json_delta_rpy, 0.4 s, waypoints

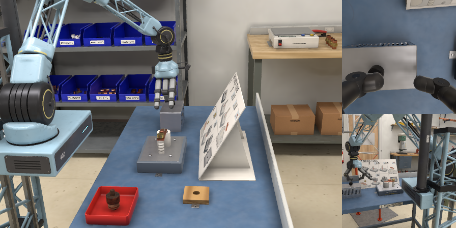R 420 550 936, 9 -4 -100, -7 -100 3, 43, tips 0 -34 158, 30 124 157, 0 32 160, -30 125 157. Camera 684 -1120 1520, -15 92 -36, 99 14 -4

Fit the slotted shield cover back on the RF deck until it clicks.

{"arm": {"position": {"x": -1.6, "y": 39.9, "z": -2.9}, "rotation": {"roll": -0.1, "pitch": -0.4, "yaw": 5.1}, "thumb": {"thumb_x": 0.0, "thumb_y": 0.3, "thumb_z": -0.2}, "index": {"index_x": 0.0, "index_y": 0.2, "index_z": -0.2}, "middle": {"middle_x": 0.0, "middle_y": 0.1, "middle_z": -0.1}, "ring": {"ring_x": 0.0, "ring_y": -0.3, "ring_z": 0.3}}}
